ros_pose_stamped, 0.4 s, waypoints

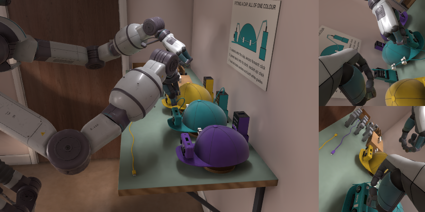R 839 2 132, 27 0 -96, 22 97 7, 0, tips 24 43 133, 27 70 136, 8 56 79. L 916 183 244, 55 10 -83, -38 92 -14, 0, tips 23 -49 133, 29 -66 135, 9 -55 86. Base. Camera 669 -1065 573, 9 92 -39, 100 -9 0
right_pose: {position: {x: 0.8391, y: 0.0021, z: 0.1317}, orientation: {x: 0.116, y: 0.984, z: 0.017, w: 0.134}}
right_gripper: {position: 0.0000}
right_thumb: {thumb_x: 0.0237, thumb_y: 0.0433, thumb_z: 0.1334}
right_index: {index_x: 0.0272, index_y: 0.0697, index_z: 0.1355}
right_middle: {middle_x: 0.0085, middle_y: 0.0557, middle_z: 0.0790}
left_pose: {position: {x: 0.9160, y: 0.1831, z: 0.2444}, orientation: {x: -0.205, y: 0.935, z: -0.010, w: 0.290}}
left_gripper: {position: 0.0000}
left_thumb: {thumb_x: 0.0235, thumb_y: -0.0495, thumb_z: 0.1325}
left_index: {index_x: 0.0287, index_y: -0.0660, index_z: 0.1350}
left_middle: {middle_x: 0.0088, middle_y: -0.0546, middle_z: 0.0856}
base: {forward: 0.0000, left: 0.0000, turn_left: 0.000}

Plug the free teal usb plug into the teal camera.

right_pose: {position: {x: 0.8320, y: 0.0060, z: 0.1401}, orientation: {x: 0.102, y: 0.954, z: -0.014, w: 0.280}}
right_gripper: {position: 0.0003}
right_thumb: {thumb_x: 0.0247, thumb_y: 0.0498, thumb_z: 0.1304}
right_index: {index_x: 0.0282, index_y: 0.0636, index_z: 0.1325}
right_middle: {middle_x: 0.0085, middle_y: 0.0551, middle_z: 0.0794}
left_pose: {position: {x: 0.9161, y: 0.1833, z: 0.2444}, orientation: {x: -0.205, y: 0.935, z: -0.010, w: 0.290}}
left_thumb: {thumb_x: 0.0240, thumb_y: -0.0514, thumb_z: 0.1323}
left_index: {index_x: 0.0282, index_y: -0.0647, index_z: 0.1348}
left_middle: {middle_x: 0.0088, middle_y: -0.0545, middle_z: 0.0848}
